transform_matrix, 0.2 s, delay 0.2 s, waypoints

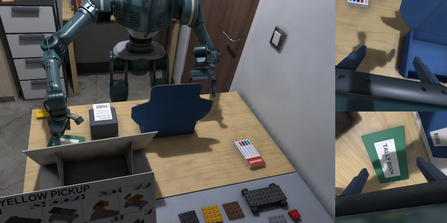R 550 -407 49, -2 -1 -100, 97 -24 -2, 110. L 433 231 146, 57 1 -82, 0 -100 -1, 106. Base. Camera 1380 -254 926, -71 24 -66, 22 97 12
right matrix: 0.239 0.971 -0.019 0.550 0.971 -0.240 -0.007 -0.407 -0.011 -0.016 -1.000 0.049; gripper: 0.110
left matrix: 0.821 0.002 0.571 0.433 -0.006 -1.000 0.013 0.231 0.571 -0.014 -0.821 0.146; gripper: 0.106
base: 0.000 0.000 0.000

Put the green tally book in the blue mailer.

right matrix: 0.239 0.971 -0.019 0.546 0.971 -0.239 -0.007 -0.405 -0.011 -0.017 -1.000 0.024
left matrix: 0.826 0.003 0.563 0.434 -0.004 -1.000 0.012 0.231 0.563 -0.012 -0.826 0.146
base: -0.001 0.000 0.000
